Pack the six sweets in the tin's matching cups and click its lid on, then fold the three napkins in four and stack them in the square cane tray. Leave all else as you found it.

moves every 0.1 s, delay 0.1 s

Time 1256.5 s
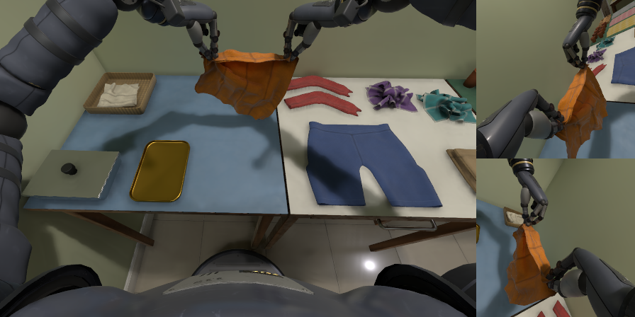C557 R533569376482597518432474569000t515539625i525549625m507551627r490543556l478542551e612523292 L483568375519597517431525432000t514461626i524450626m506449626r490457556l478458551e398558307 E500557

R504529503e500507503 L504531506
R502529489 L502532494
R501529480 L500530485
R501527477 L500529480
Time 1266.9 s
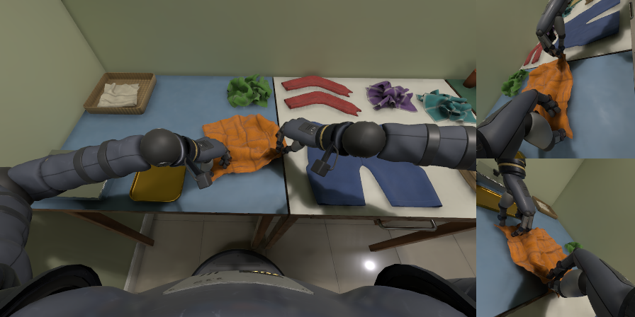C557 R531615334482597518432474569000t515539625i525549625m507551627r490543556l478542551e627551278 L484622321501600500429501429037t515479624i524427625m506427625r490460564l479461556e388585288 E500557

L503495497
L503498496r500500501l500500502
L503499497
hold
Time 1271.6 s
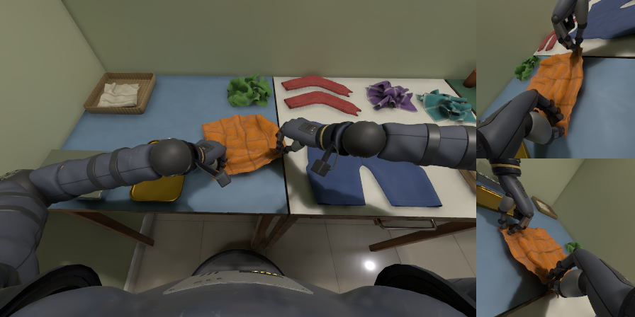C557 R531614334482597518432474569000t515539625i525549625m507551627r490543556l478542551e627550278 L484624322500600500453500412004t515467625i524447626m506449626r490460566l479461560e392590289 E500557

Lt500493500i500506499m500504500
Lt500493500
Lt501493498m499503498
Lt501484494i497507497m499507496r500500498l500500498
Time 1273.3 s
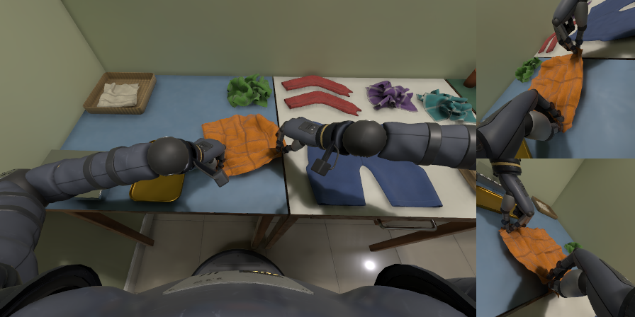C557 R531613334482597518432474569000t515539625i525549625m507551627r490543556l478542551e627550278 L483620322501600502450503413000t515462625i524451625m503453625r490459557l478459552e391588289 E500557

R498492500 L496477509504507497500r500498499
R498492500 L496479509504507497500
R499493500 L497484508503506498500r500498499
R499496500 L498490505502504499500
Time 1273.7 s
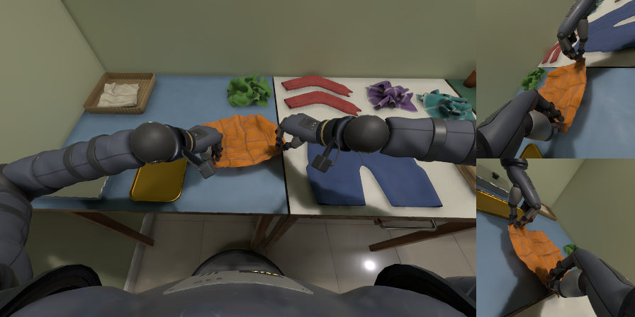C557 R530610334482597518432474569000t515539625i525549625m507551627r490543556l478542551e627548278 L482612326506600508442509419000t515462625i524451625m503453625r490457556l478459551e387583289 E500557

hold
hold
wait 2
R499492500e499493500 L498492502501501499500
R498483500e500487500 L495483505502502498500
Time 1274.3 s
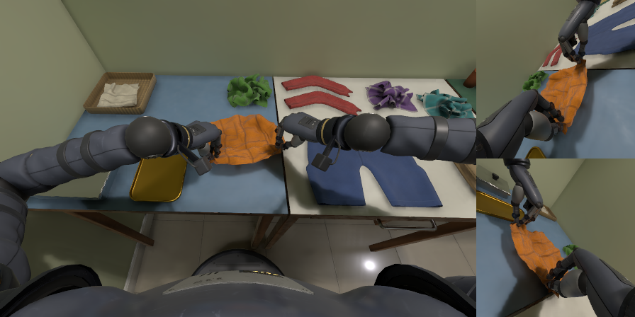C557 R530609334482597518432474569000t515539625i525549625m507551627r490543556l478542551e627547279 L482610327506599508441510420000t515462625i524451625m503453625r490457556l478458551e386581288 E500557

R496474501 L493474507503503498500
R494467502 L491468509503505497500
R494463502 L491464510503505497500e486478497
R495463501 L491463510504505497500e488477497
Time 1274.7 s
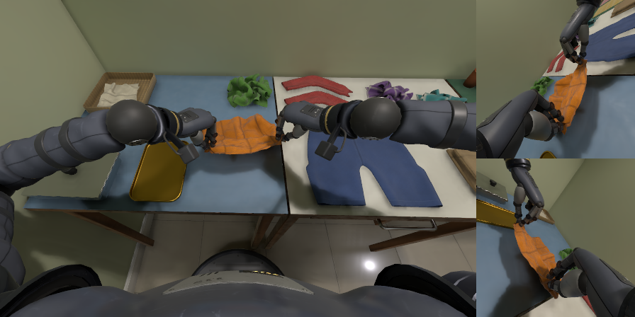C557 R528597335482597518432474569000t515539625i525549625m507551627r490543556l478542551e627539279 L479598331511599512437516424000t515462625i524451625m503453625r490457556l478458551e381573288 E500557

R495464501 L491463508504504497500
R495464501 L492464507503504497500
R496463501 L494463506502503498500
R497463501e497481497 L495462504501502499500
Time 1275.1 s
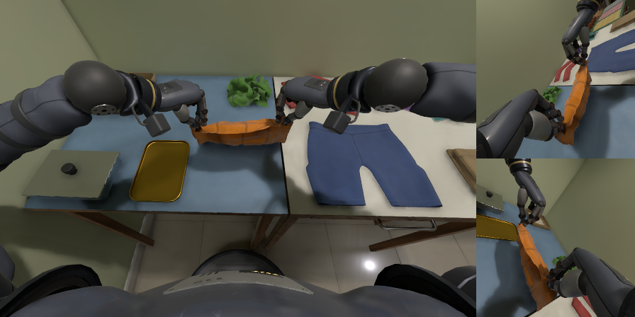C557 R526580335482597518432474569000t515539625i525549625m507551627r490543556l478542551e625532279 L475581334516597517433523429000t515462625i524451625m503453625r490457556l478458551e378565287 E500557

R498464500e496481497 L496462502501501499500
R497465499e496484498 L496463501501501499500
R498470500 L496469501
R499477501 L497476501500501499500
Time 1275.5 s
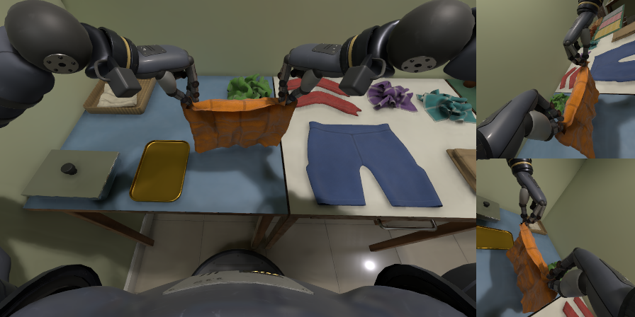C557 R525564335482597518432474569000t515539625i525549625m507551627r490543556l478542551e624525277 L473565335518597518432525431000t515462625i524451625m503453625r490457556l478458551e379558290 E500557

R499484500 L498484501
R499491500 L499490501
R500496500
R500499500 L500499500
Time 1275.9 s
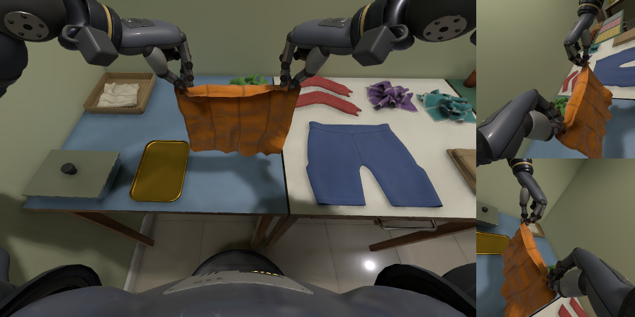C557 R524558335482597518432474569000t515539625i525549625m507551627r490543556l478542551e623523277 L473558336519597518432526432000t515462625i524451625m503453625r490457556l478458551e379556291 E500557

hold
hold
hold
hold
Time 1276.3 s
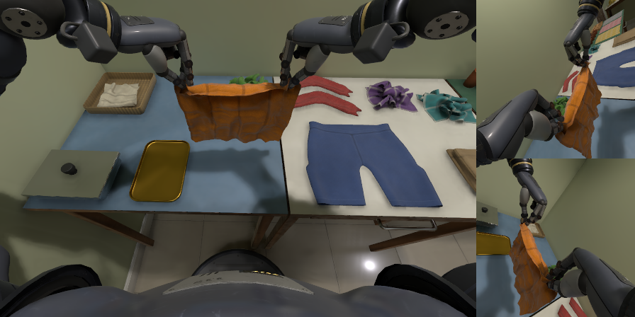C557 R524558335482597518432474569000t515539625i525549625m507551627r490543556l478542551e623523277 L473558336519597518432526432000t515462625i524451625m503453625r490457556l478458551e379556291 E500557

hold
hold
hold
hold
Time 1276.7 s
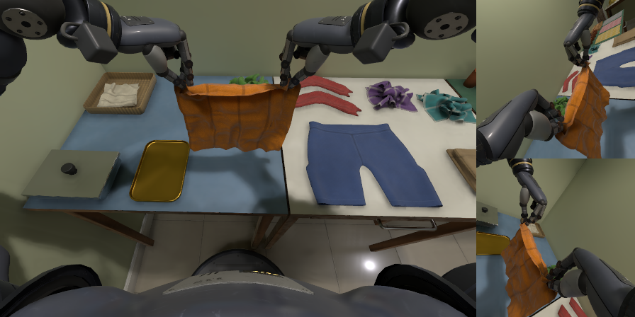C557 R524558335482597518432474569000t515539625i525549625m507551627r490543556l478542551e623523277 L473558336519597518432526432000t515462625i524451625m503453625r490457556l478458551e379556291 E500557

L499500500501501500500
hold
L500500499500500500500
hold
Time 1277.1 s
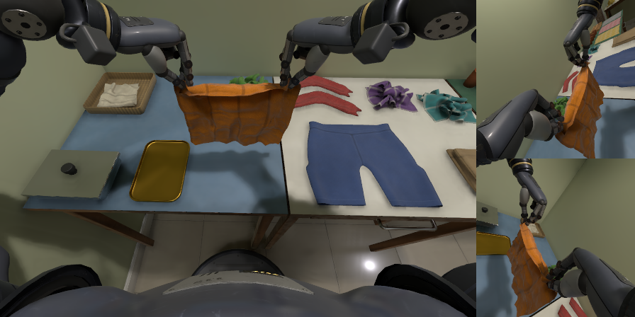C557 R524558335482597518432474569000t515539625i525549625m507551627r490543556l478542551e623523277 L473558336519597518431526432000t515462625i524451625m503453625r490457556l478458551e379557290 E500557

hold
hold
hold
hold
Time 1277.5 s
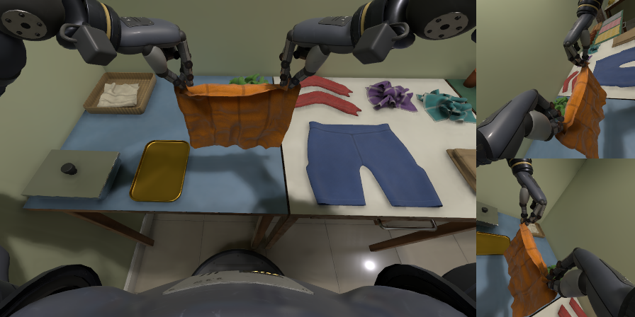C557 R524558335482597518432474569000t515539625i525549625m507551627r490543556l478542551e623523277 L473558336519597518431526432000t515462625i524451625m503453625r490457556l478458551e379557290 E500557

hold
hold
hold
hold
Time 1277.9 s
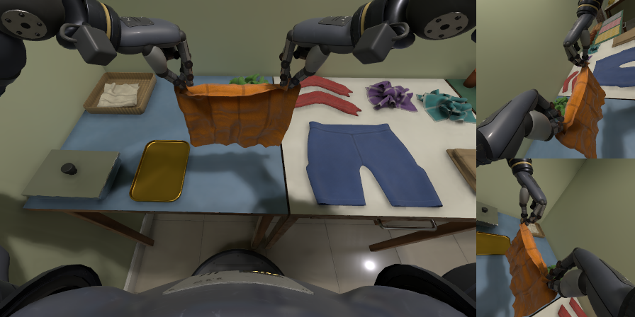C557 R524558335482597518432474569000t515539625i525549625m507551627r490543556l478542551e623523277 L473558336519597518431526432000t515462625i524451625m503453625r490457556l478458551e379557290 E500557

hold
R501503499 L501503500
R503507498 L502507499
R506513497 L504513497
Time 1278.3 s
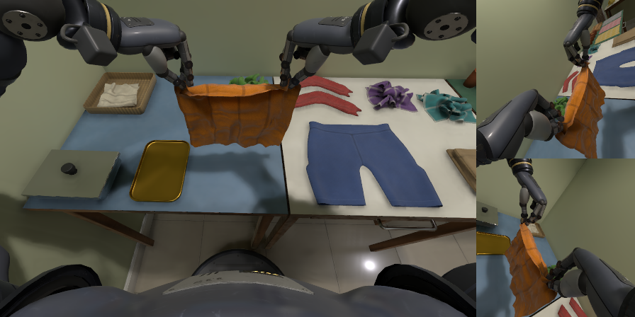C557 R525559335482597518432474569000t515539625i525549625m507551627r490543556l478542551e624524277 L473559336519597518431526432000t515462625i524451625m503453625r490457556l478458551e379557290 E500557

R508518498 L506519497
R507523503 L505523503
R506525510e501508502 L504525510
R503524518 L502523518
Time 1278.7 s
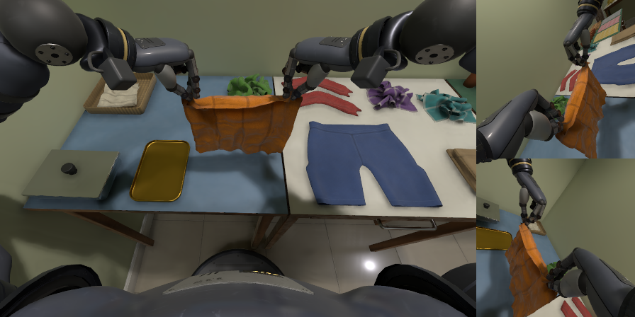C557 R527568336481597518432474569000t515539625i525549625m507551627r490543556l478542551e626528276 L475568336519597518431526432000t515462625i524451625m503453625r490457556l478458551e379562290 E500557

R501521522 L500521522
R500520523 L499520524
R500520523 L500519524
R501519524 L500519523
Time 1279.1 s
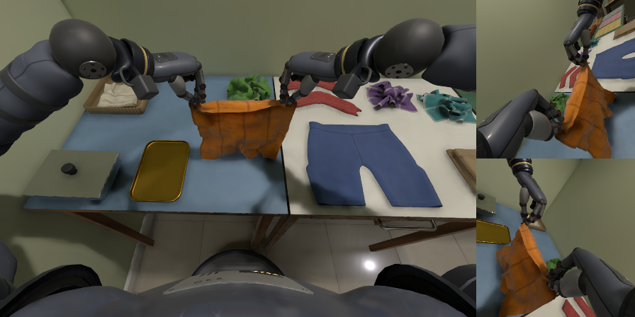C557 R528579346482597518432474569000t515539625i525549625m507551627r490543556l478542551e623531282 L476579347519597518431526432000t515462625i524451625m503453625r490457556l478458551e382567291 E500557

R501519524 L500520523
R500520524e492503513 L499520524
R500520524 L499519524
R500519523 L500519524
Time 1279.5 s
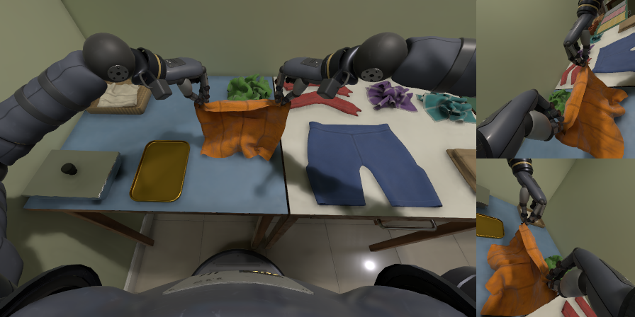C557 R528587356482597518432474569000t515539625i525549625m507551627r490543556l478542551e619534288 L476587356519597518431526432000t515462625i524451625m503453625r490457556l478458551e385571293 E500557

R501519523 L500519524e508505506
R501519524 L500519524
R500519524 L499519524
R500518525 L499519524
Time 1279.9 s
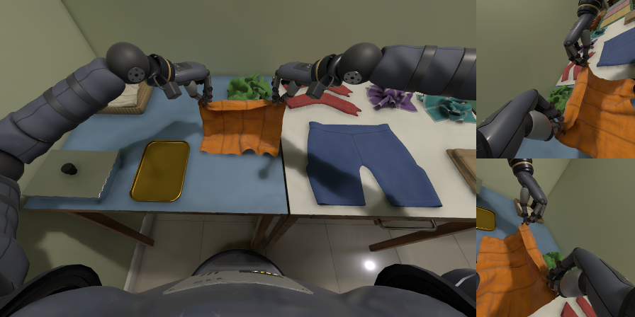C557 R528595366482597518432474569000t515539625i525549625m507551627r490543556l478542551e615537294 L476595366519597518431526432000t515462625i524451625m503453625r490457556l478458551e389574295 E500557

R500518525 L499518524
R500518525 L500518525
R500517524 L500517524
R500514521e488508511 L500514520
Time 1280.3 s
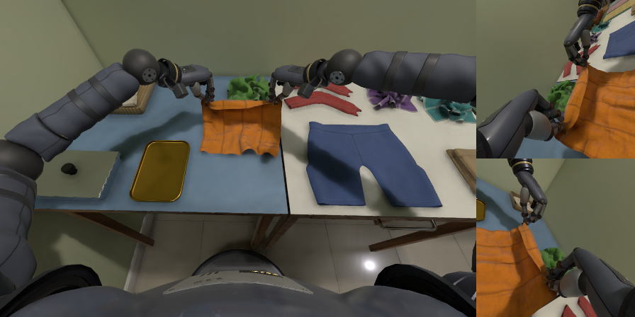C557 R528604377482597518432475569000t515539625i525549625m507551627r490543556l478542551e609542300 L476604377519597518431526432000t515462625i524451625m503453625r490457556l478458551e394577299 E500557

R501511516 L500511516
R500507511 L499507510
R500504506 L499504506
R500501502
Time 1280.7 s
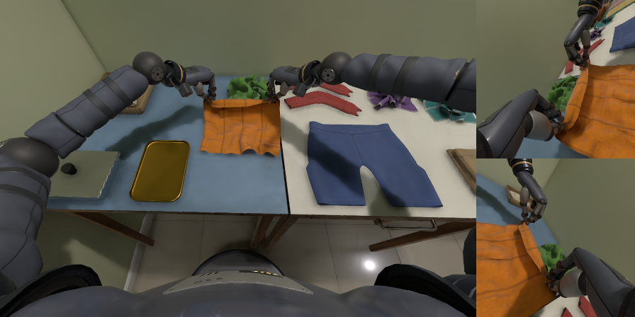C557 R528608383482597518432474569000t515539625i525549625m507551627r490543556l478542551e606545303 L476608383519597518431526432000t515462625i524451625m503453625r490457556l478458551e397578300 E500557

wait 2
L500500500
L500500500
R501498498 L500498497
R500496494 L500496494
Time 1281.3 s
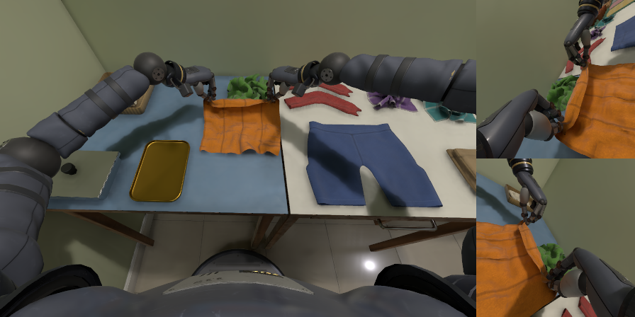C557 R528608383482597518432474569000t515539625i525549625m507551627r490543556l478542551e606545303 L476608383519597518431526432000t515462625i524451625m503453625r490457556l478458551e397578300 E500557

R500494487 L499494488
R499491481 L499491483
R499490476 L499490479
R499490473e512489488 L499490476
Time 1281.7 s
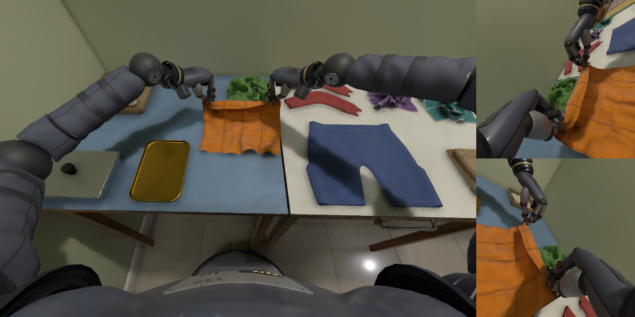C557 R528605376482597518432474569000t515539625i525549625m507551627r490543556l478542551e610541299 L476605377519597518431526432000t515462625i524451625m503453625r490457556l478458551e393578297 E500557

R499495472 L500494474
R498500471 L499500473
R498505471 L499505473e486499487
R498507472 L499507474
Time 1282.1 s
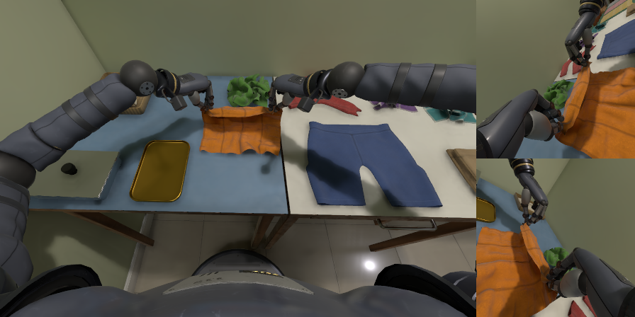C557 R527604363482597518432474569000t515539625i525549625m507551627r490543556l478542551e616541294 L475604365519597518431526432000t515462625i524451625m503453625r490457556l478458551e387578292 E500557

R498510472 L499509475
R498511473 L499512475
R498513474 L499513476
R498515475 L499514478
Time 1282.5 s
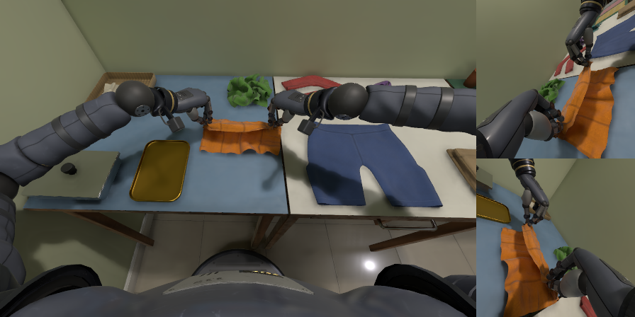C557 R526609351482597518432474569000t515539625i525549625m507551627r490543556l478542551e620548289 L475609354519597518431526432000t515462625i524451625m503453625r490457556l478458551e382579286 E500557

R498513479 L499513482
R498510484 L500511486
R499507490 L499507491
R500505494 L500504494
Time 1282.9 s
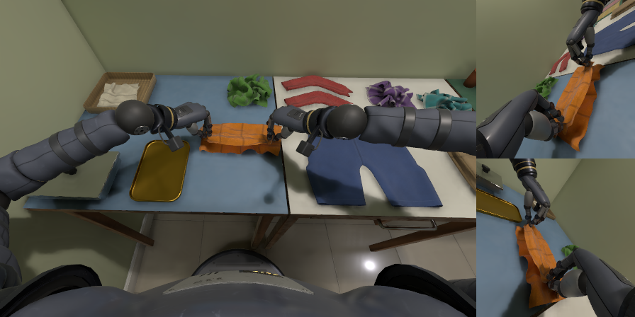C557 R526614344482597518432474569000t515539625i525549625m507551627r490543556l478542551e622553287 L474614347519597518431526432000t515462625i524451625m503453625r490457556l478458551e380581281 E500557

hold
L500501499
hold
hold
R500501499500500499500 L500501500
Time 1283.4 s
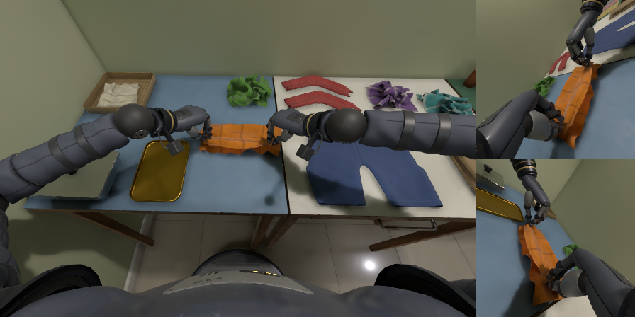C557 R526614343482597518432474569000t515539625i525549625m507551627r490543556l478542551e622553286 L475614347519597518431526432000t515462625i524451625m503453625r490457556l478458551e380581281 E500557

R500503499499500499500 L500503500499500501500
R500506499498500498500 L500506500498500502500
R501509499497500497500e496495506 L501508501497500503500
R502511499497500496500 L501511501496500504500
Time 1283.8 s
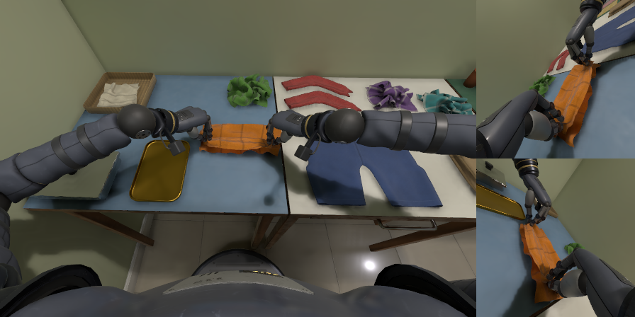C557 R526617342485598515431478569000t515539625i525549625m507551627r490543556l478542551e621552288 L475617347516598515431522431000t515462625i524451625m503453625r490457556l478458551e381582282 E500557

R502512499497500496500 L500512500497500504500
R501511499497500497500 L500510500497500503500
R501508499497500498500 L500508500497500503500
R501505499498500498500 L500505500
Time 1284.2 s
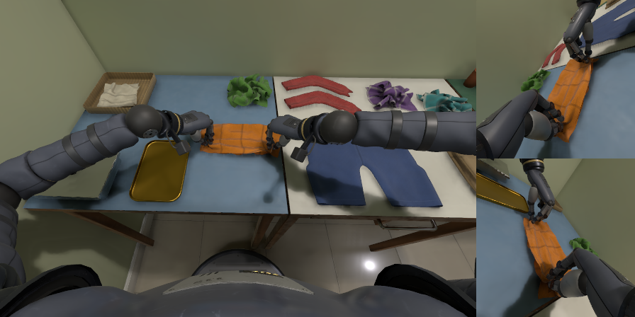C557 R527622342489599511431485570000t515539625i525549625m507551627r490543556l478542551e619552290 L475622346511599510430515431000t515462625i524451625m503453625r490457556l478458551e383583284 E500557

R501503499 L499503500
L499502500
hold
hold
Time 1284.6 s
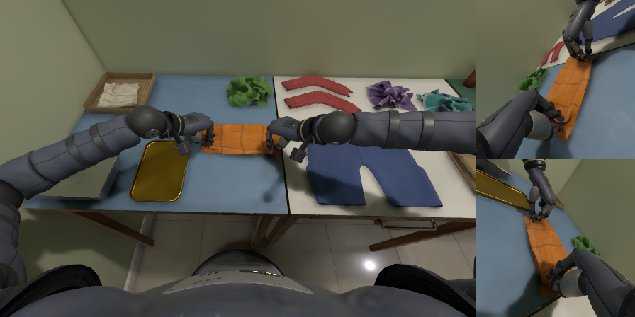C557 R527622342490599510431486571000t515539625i525549625m507551627r490543556l478542551e619552291 L475623346511599510430515430000t515462625i524450625m503453625r490457556l478458551e383583284 E500557

Ri496491497 Lt503477491i497512495
Rt501511496i498498499m499497497r500499502l500500501 Lt502485494i499505498m502502497r500501502l500500501
R500500500t501496499i499510501m500509499r500499503l501497503 Lt500501498i501489501m503490499r500501503l501502505
Rt500486499i500518500m500514498r500498508l501498507 Lt499513500i499483501m501479501r500502508
Rt500483499i499518499m500517499r500499505 Lt499517500i499483500m502480500r500501505l501502507
